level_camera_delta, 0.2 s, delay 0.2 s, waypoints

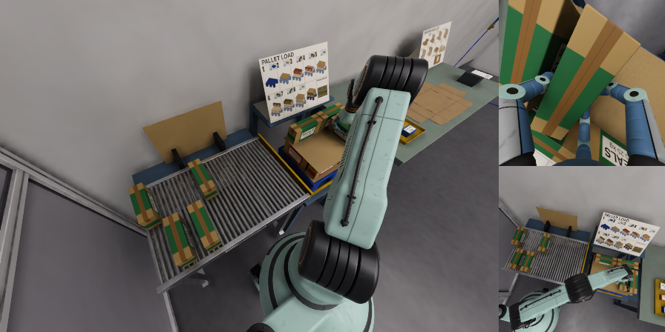R 484 614 659, 25 96 15, -82 29 -50, 56, tips 0 -53 146, 21 18 143, -20 18 143. Base. Head -31 55. Camera 748, 0 82 57, 100 0 0

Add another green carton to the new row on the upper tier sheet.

R498492498500500500543t500486500i525509503m475510503 B500500500 E500498
